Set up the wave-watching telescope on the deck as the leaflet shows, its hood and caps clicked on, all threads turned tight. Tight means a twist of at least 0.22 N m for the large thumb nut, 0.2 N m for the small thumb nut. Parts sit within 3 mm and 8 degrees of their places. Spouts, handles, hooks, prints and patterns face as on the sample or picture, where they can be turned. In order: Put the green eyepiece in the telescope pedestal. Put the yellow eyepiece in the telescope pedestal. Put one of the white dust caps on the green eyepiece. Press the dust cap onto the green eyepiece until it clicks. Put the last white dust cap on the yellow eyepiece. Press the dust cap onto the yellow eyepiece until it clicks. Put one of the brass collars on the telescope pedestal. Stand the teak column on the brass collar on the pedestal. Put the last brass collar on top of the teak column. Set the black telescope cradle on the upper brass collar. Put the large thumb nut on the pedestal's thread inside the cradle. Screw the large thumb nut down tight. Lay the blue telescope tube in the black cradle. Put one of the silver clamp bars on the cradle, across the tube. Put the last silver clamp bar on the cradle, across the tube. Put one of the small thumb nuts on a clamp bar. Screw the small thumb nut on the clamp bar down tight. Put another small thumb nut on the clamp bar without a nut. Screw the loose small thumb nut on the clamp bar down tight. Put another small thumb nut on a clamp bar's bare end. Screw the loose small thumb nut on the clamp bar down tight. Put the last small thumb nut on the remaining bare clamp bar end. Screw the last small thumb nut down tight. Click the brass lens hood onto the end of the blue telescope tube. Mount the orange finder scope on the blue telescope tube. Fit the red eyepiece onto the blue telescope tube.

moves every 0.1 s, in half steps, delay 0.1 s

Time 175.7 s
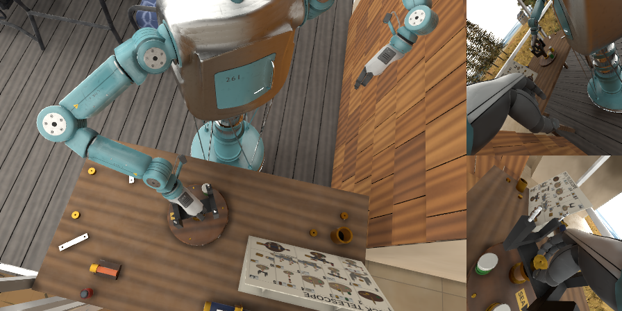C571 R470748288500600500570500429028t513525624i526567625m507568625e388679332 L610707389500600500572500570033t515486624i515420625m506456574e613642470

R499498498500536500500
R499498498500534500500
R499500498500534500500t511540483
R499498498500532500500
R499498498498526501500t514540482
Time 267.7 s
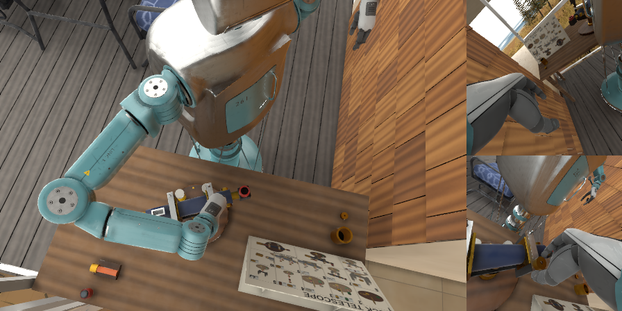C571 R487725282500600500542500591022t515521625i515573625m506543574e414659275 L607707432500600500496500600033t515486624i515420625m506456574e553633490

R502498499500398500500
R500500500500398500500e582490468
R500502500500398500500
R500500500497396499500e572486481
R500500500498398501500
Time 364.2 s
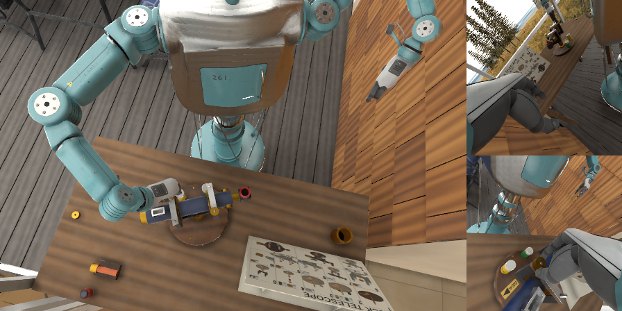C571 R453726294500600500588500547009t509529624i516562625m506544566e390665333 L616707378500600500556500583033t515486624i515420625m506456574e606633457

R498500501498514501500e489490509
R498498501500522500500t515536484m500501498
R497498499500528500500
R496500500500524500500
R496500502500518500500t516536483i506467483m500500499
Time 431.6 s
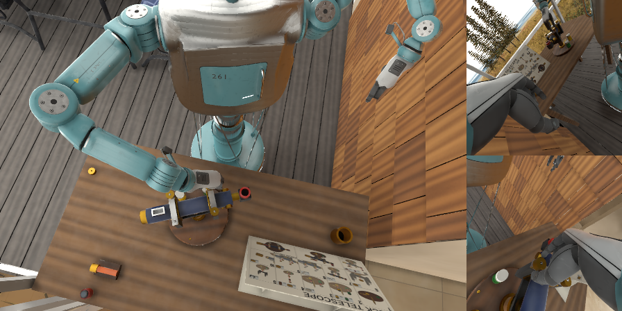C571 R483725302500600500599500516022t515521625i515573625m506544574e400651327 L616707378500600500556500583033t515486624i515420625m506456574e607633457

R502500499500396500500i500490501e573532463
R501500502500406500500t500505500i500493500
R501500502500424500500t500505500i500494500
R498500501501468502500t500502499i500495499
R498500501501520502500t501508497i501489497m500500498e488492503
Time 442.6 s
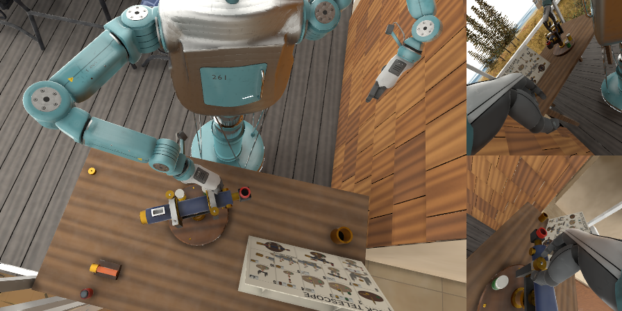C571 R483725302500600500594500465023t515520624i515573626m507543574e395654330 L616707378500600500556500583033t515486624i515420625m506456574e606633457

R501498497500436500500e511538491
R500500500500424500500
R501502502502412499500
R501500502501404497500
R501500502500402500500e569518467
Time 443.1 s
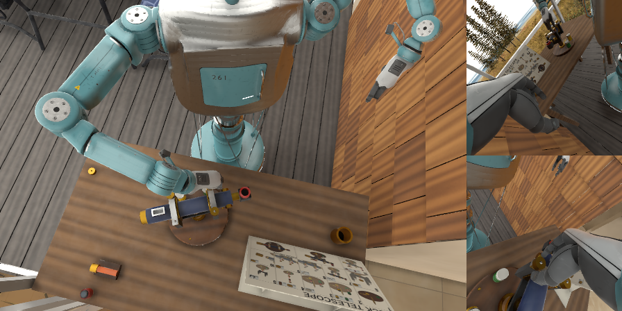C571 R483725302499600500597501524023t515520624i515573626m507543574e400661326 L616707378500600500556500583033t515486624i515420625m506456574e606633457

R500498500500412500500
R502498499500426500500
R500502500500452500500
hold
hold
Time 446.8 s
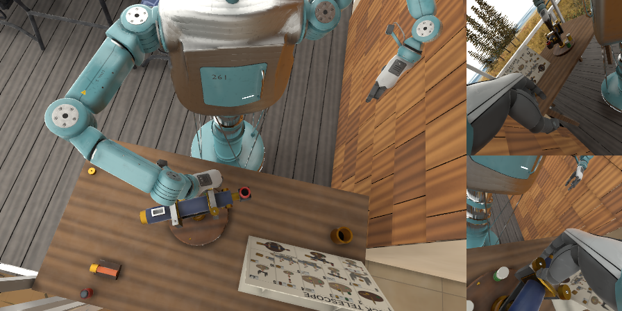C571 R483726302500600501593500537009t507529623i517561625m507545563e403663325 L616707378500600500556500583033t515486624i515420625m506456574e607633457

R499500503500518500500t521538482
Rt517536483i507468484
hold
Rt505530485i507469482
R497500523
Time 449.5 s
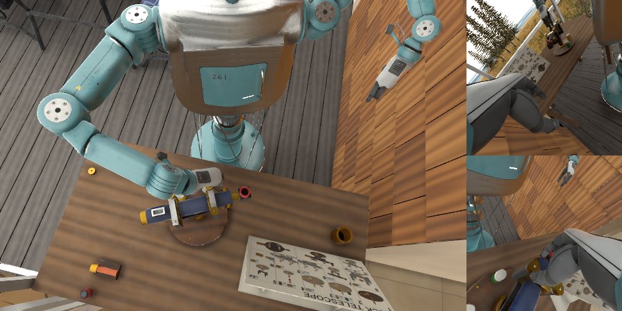C571 R483720302500600500596500528024t515520625i515574625m506544574e400660326 L616707378500600500556500583033t515486624i515420625m506456574e607633457

Re501558506
Re503556507
Re505560511
Re511560510
Re515556509
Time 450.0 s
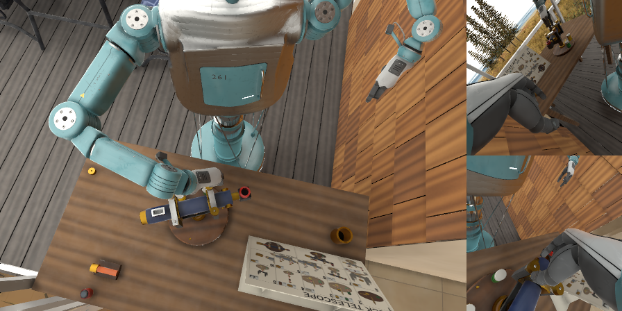C571 R483720302500600500596500528024t515520625i515574625m506544574e400674328 L616707378500600500556500583033t515486624i515420625m506456574e607633457

Re518556510
Re523560512
Re527558512
Re522542510
hold
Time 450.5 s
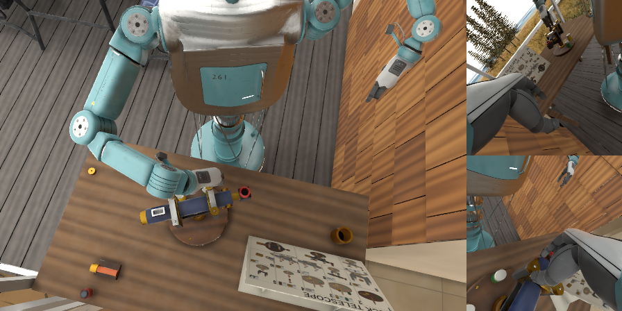C571 R483720302500600500596500528024t515520625i515574625m506544574e405689331 L616707378500600500556500583033t515486624i515420625m506456574e607633457

hold
hold
R481496517500504500500i500501500
R461494535500508500500
R438494552500512500500
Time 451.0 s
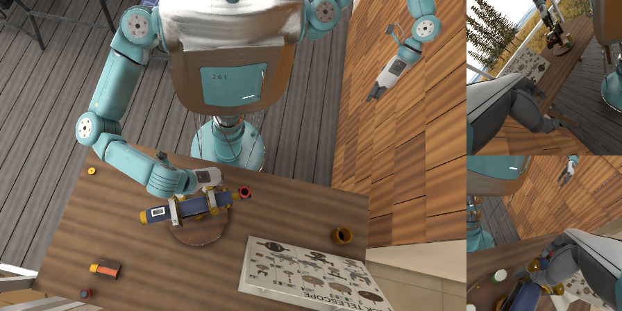C571 R482720303500600500596500527024t515520625i515574625m506544574e405692333 L616707378500600500556500583033t515486624i515420625m506456574e607633457

R423496563500512500500
R413500565500510500500t500499500
R410506563500510500500
R407514557502510499500
R403520552503510501500
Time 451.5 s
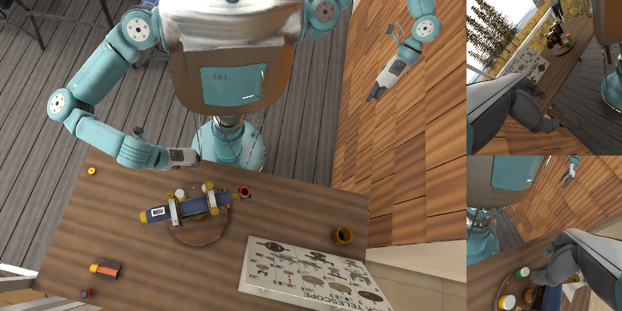C571 R462719318500600499598500517025t515519625i515575625m506544574e383688350 L616707378500600500556500583033t515486624i515420625m506456574e607633457

R403524548501508502500
R401526544500510500500
R402530540500510500500
R401534538500510500500
R401538534500510500500
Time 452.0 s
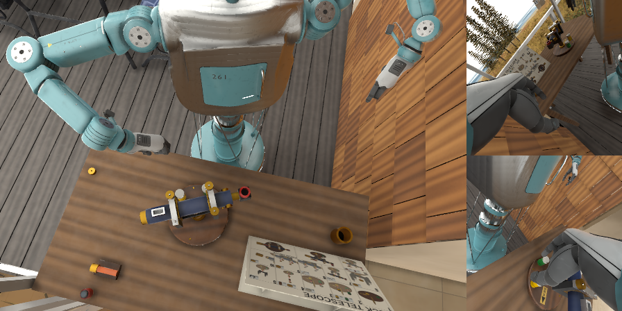C571 R437726330500600500600500509025t515519625i515575625m506544574e365664375 L616707378500600500556500583033t515486624i515420625m506456574e607633457

R399540528501510502500
R399544524501510502500
R400546521500510500500
R403548517500510500500
R403550513500510500500
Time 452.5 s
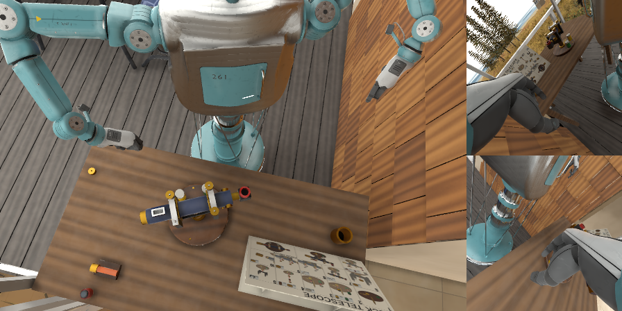C571 R412737337500600500600500499025t515519625i515575625m506544574e365644384 L616707378500600500556500583033t515486624i515420625m506456574e607633457

R403552509501510502500
R405554503499510503500
R407556498498508501500
R406558492500508500500
R409560484501510502500
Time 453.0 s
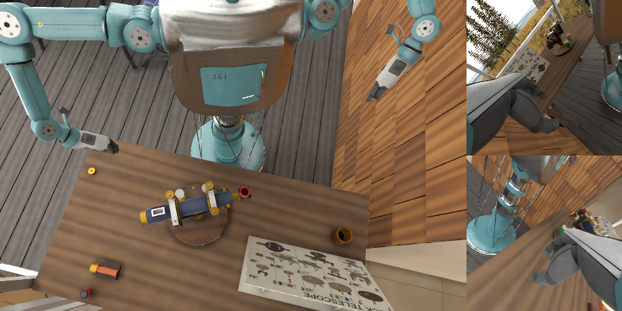C571 R387750339500600499599500490025t515519625i515575625m506544574e364649384 L616707378500600500556500583033t515486624i515420625m506456574e607633457

R412562476501512502500
R421558465499510503500
R434554460499510503500
R457544469499508503500
R478532481
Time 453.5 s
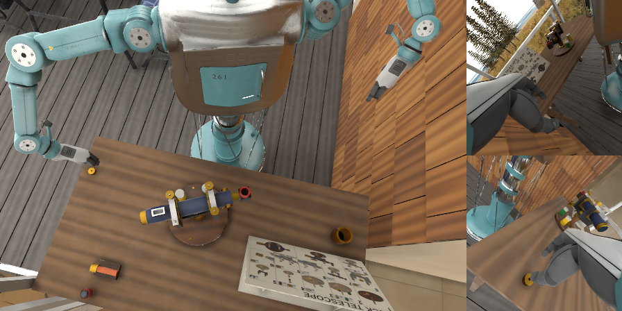C571 R366765332500600499598499481025t515519625i515575625m506544574e365668377 L616707378500600500556500583033t515486624i515420625m506456574e607633457

R491516491501502502500
hold
hold
hold
hold
hold
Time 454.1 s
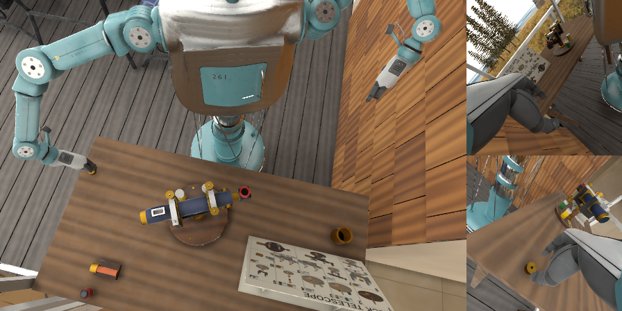C571 R363769329500600500598500479025t515519625i515575625m506544574e367674374 L616707378500600500556500583033t515486624i515420625m506456574e607633457

hold
R502522499
R502542499t500504500i500498500
R501552497t500510500i500492500
R499544498t500513500i500489500
R499528498t500508500i500488500
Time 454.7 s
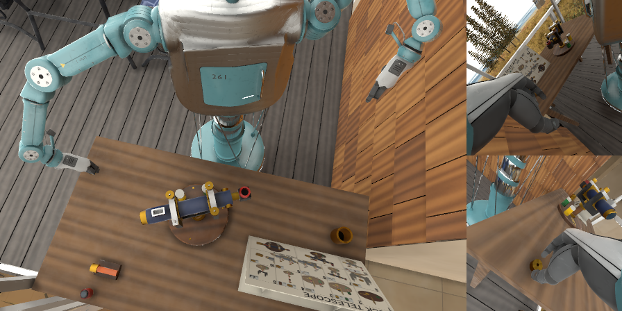C571 R363777329500600500598500479017t515525625i515570625m506544574e369681372 L616707378500600500556500583033t515486624i515420625m506456574e607633457

R500510500t500500499i500495500
Rt500503499i500497499
Rt501509497i501493497m500500497
Rt502515496i502489496
Rm500500497
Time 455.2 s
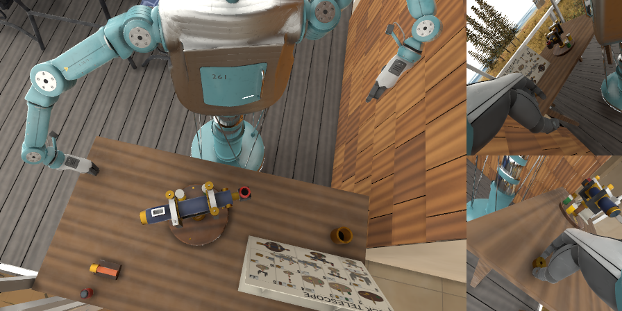C571 R363780329500600500598500479011t515528624i515565625m507544573e371684371 L616707378500600500556500583033t515486624i515420625m506456574e607633457

Rm500500497
R500488500t501513497m500500497
R500468500i501488497m500500497
R508452494500496500500
R526450484500490500500m500500497
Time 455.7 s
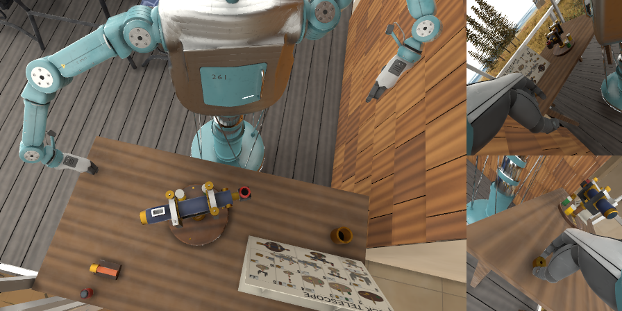C571 R363776329500600500598500479010t515530624i515565625m507544568e369681372 L616707378500600500556500583033t515486624i515420625m506456574e607633457

R549446472499484498500
R568438461499482498500
R578432454500480500500m500500497
R582430452500480500500
R582430452500480500500
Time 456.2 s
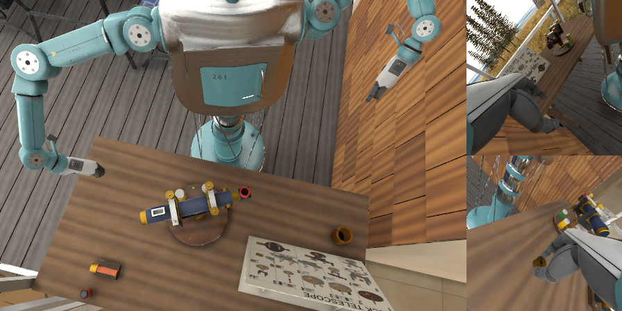C571 R378760320499600499600501494010t516530624i515566625m507544564e366671373 L616707378500600500556500583033t515486624i515420625m506456574e607633457

R582432452502480499500t500512496m500501499
R583432452501480497500
R583432450499480498500
R583434452500480500500
R583436452500480500500
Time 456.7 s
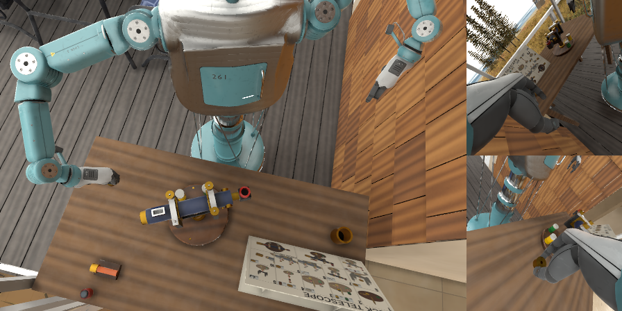C571 R400742308500600499599500512011t515530624i515566625m507545563e368671368 L616707378500600500556500583033t515486624i515420625m506456574e607633457

R585436451499480498500
R586438448499480498500
R586438448500480500500
R589440449500482500500
R589444449500482500500
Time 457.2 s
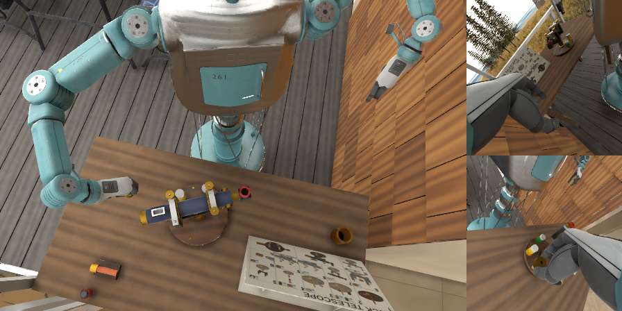C571 R422726295500600499595500530011t515530624i515566625m507545563e376676353 L616707378500600500556500583033t515486624i515420625m506456574e607633457

R591448448500480500500
R592454446500480500500
R595460444500480500500
R594476445500480500500
R587498450500480500500
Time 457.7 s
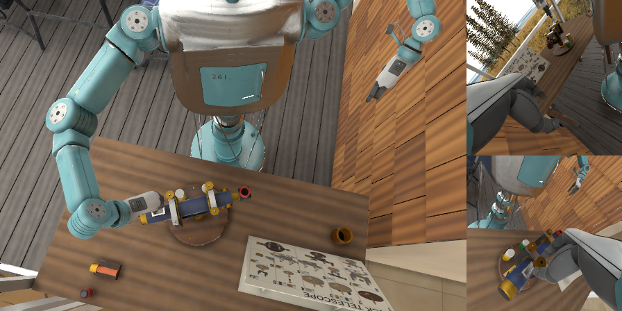C571 R446714281500600500589500546011t515530624i515566625m507545563e395676332 L616707378500600500556500583033t515486624i515420625m506456574e607633457

R566520462500484500500
R537532479498490501500
R512530492
R500516500499498498500
hold
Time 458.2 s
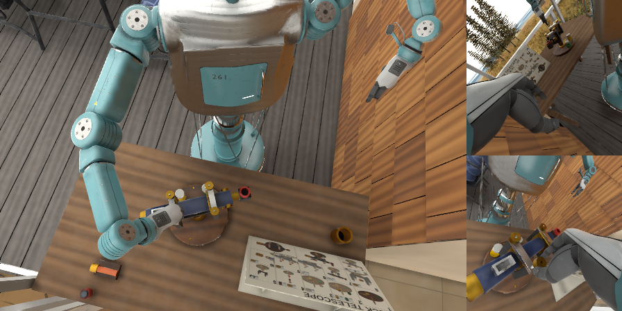C571 R457719274500600500584500555011t515530624i515566625m507545563e413675322 L616707378500600500556500583033t515486624i515420625m506456574e607633457

hold
hold
hold
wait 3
R499504498502500499500
R499508498504500498500
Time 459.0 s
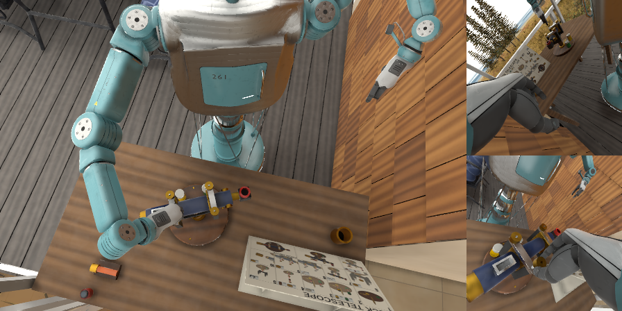C571 R457719275500600500583500555011t515530624i515566625m507545563e413676323 L616707378500600500556500583033t515486624i515420625m506456574e607633457

R499510498
R499512498
R500512500e498498501
R500512500
R500510500
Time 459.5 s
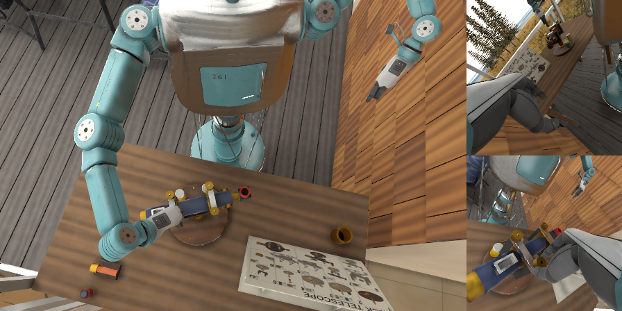C571 R457722274501600502583498555011t515530624i515566625m507545563e414676322 L616707378500600500556500583033t515486624i515420625m506456574e607633457

R500512500
R500510500
R500510500t500511497i502487496
hold
hold
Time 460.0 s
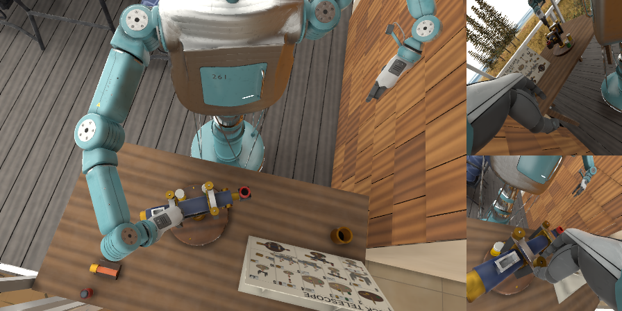C571 R457724274501600501583498555011t515530624i515566625m507545563e414677322 L616707378500600500556500583033t515486624i515420625m506456574e607633457

R499500498
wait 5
R500500500500524500500t501514496i503484495
R498502501500552500500t501515496i503483495
R497502499500582500500
R497502499501600502500
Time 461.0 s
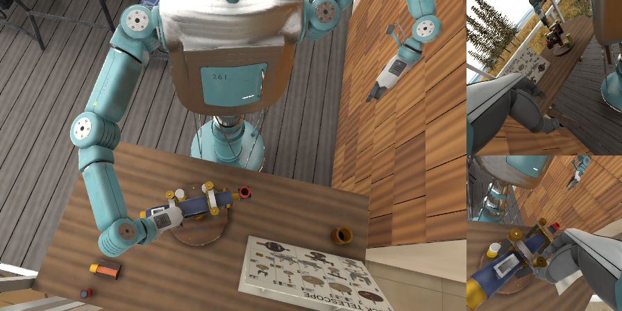C571 R457724274501600501592499540010t514530624i516565625m507545563e409679325 L616707378500600500556500583033t515486624i515420625m506456574e607633457

R497502499503610501500e413508561
R499502498502610499500
R499502498500606500500
R500502500500600500500
R500502500500600500500
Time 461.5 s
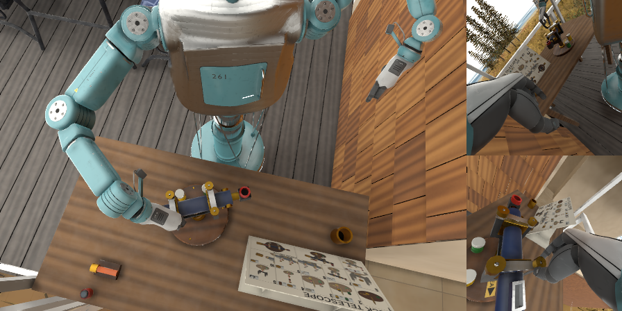C571 R457724274501600502592500460010t514530624i516565625m507545563e390680338 L616707378500600500556500583033t515486624i515420625m506456574e607633457

R499502498502602499500
R499502498503604501500
R499502498501608502500
R499502498501614502500
R499500498501616502500
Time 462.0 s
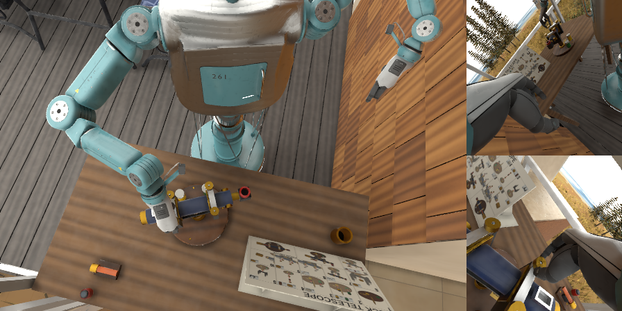C571 R457724274501600502516502401011t514529624i516565625m507545563e391683338 L616707378500600500556500583033t515486624i515420625m506456574e607632457

R499500498501610502500t503517495
R499500498501598502500
R500502500503588501500e573498463
R502502499503586501500e556436449
R502502499503590503500e549394443
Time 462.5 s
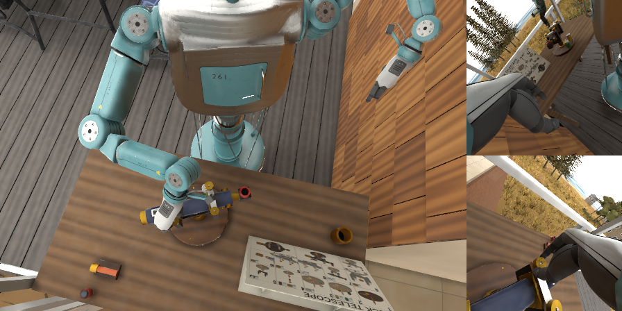C571 R457725274502600501431503427011t514529624i516564625m507545563e411689328 L616707378500600500556500583033t515486624i515420625m506456574e607632457

R499500498502588504500t502510497i501491497e553398452
R499500498501578502500t500502500i500498500e551428468
R497500499500560500500t500499500i500501500e540456482
R497500499502532499500t501499500i500502500
R500500500t501499500i500502500
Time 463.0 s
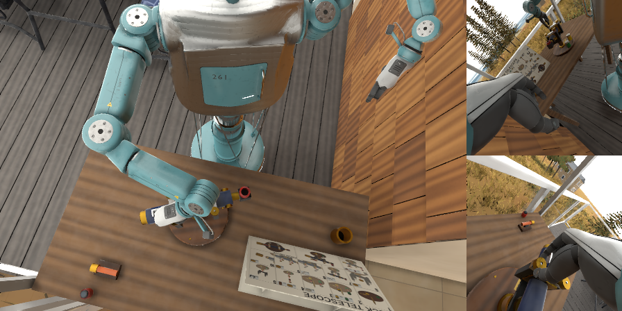C571 R457724274501600501401501488013t513527625i516565625m507545563e423669318 L616707378500600500556500583033t515486624i515420625m506456574e607633457

Rt501499500i500503500
Rt502494500i500506500m500499503
Rm500499506
hold
Rt501499500m500500506
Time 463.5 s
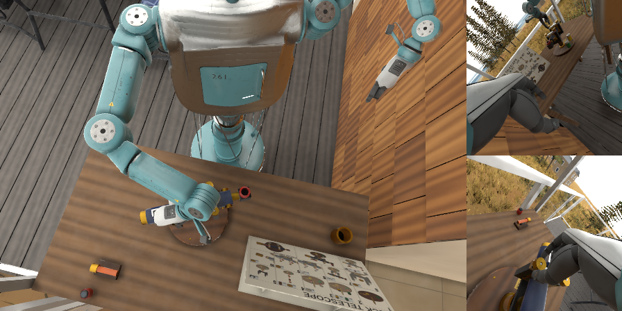C571 R457724274501600502400501493019t514523625i516570625m507544565e424668318 L616707378500600500556500583033t515486624i515420625m506456574e607633457

R502502499498488501500m499500506e495486498
R503502501495472504500e487474499
R503500501495444504500e467456504
R500500500498416501500m500500501
R498500501502400499500e428466521
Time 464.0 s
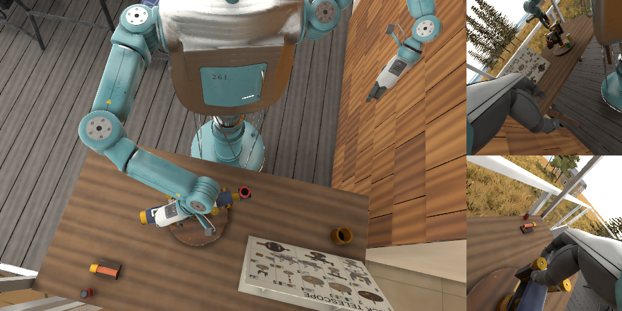C571 R458725274499600499404499472023t515520625i516572625m506544574e421663318 L616707378500600500556500583033t515486624i515420625m506456574e607633457

R498500501502396499500
R500500500500394500500
R501502502500394500500
R500498500502396499500
R500498500502396499500
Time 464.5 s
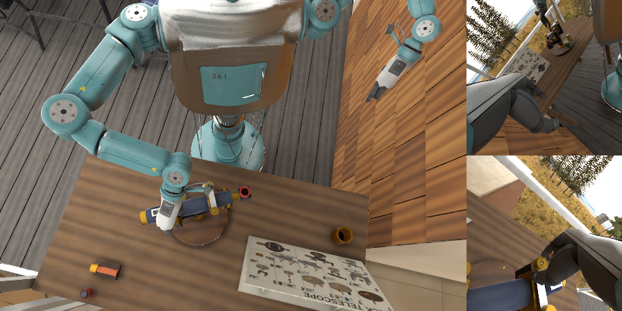C571 R458725274499600500464499407023t515520625i516572625m506544574e401658326 L616707378500600500556500583033t515486624i515420625m506456574e607632457

R499500498500398500500
R499500498500402500500e456486535
R497500499502412499500
R499498498501422497500
R498498496501428497500
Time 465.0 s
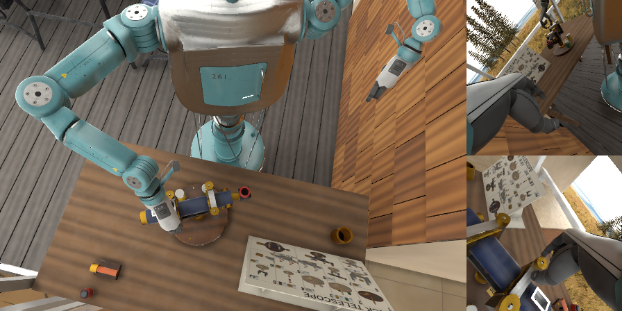C571 R457725275498600500549501413023t515520625i516572625m506544574e388655335 L616707378500600500556500583033t515486624i515420625m506456574e607632457

R498500496500430500500
R501500497500430500500
R502500499500430500500e513550490
R501500502500420500500e526562480
R499502503500406500500t500501500i500501500
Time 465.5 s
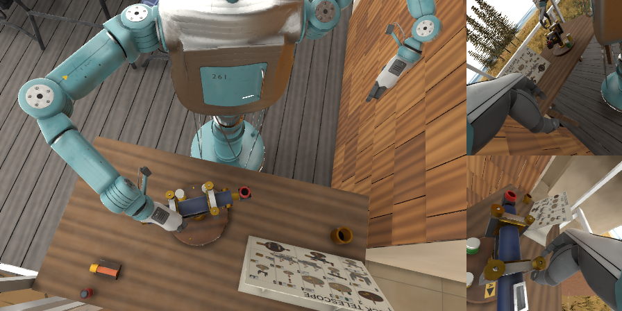C571 R457725274499600500591501458023t515520625i516572625m506544574e389660334 L616707378500600500556500583033t515486624i515420625m506456574e607632457

R500500500500396500500t500506500i500495500
R502500499500394500500i500490500
R503500501500404500500t500505500
R503500501500422500500t499505500i499496500
R500500500501464502500t500505500i500502500
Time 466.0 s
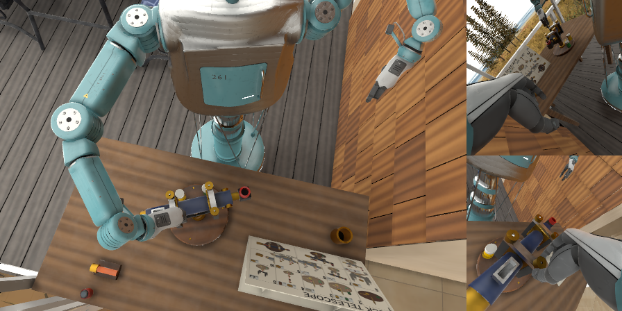C571 R458725274500600500591500541014t516526625i516566625m506544574e406668324 L616707378500600500556500583033t515486624i515420625m506456574e607633457

R498500501499516503500t500504499i500495499e483492506
R497500499499562503500t501510497i502488497m500500497
R498500501498594501500t501516495i502483495
R498500501500606500500t502516495i502483495m500500497e405486556
R498500501499606498500t502517495i502483494m500500497
